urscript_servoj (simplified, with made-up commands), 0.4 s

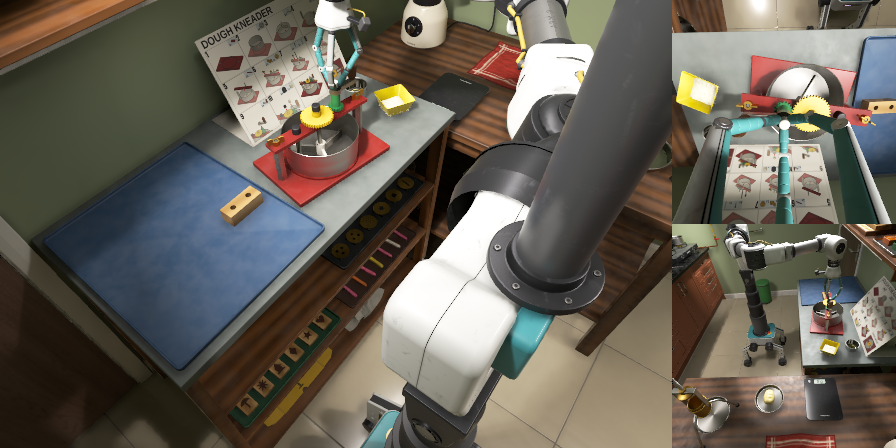R joints 101 65 -100 90 96 -87 -33, 589 -468 1047, 3 4 -100, 53 85 5, 11, tips 0 -12 198, 11 6 198, -10 5 198. Torso joints 423. Base. Camera -32 250 1677, 42 -47 -78, -78 -63 -5
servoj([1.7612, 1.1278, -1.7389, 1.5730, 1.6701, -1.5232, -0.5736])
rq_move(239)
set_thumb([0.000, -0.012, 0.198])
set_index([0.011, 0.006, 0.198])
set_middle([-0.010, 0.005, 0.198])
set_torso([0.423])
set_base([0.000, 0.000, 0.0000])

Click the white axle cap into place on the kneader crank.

rq_move(235)
set_thumb([0.000, -0.014, 0.198])
set_index([0.011, 0.006, 0.199])
set_middle([-0.012, 0.006, 0.198])
set_base([0.000, 0.000, 0.0001])
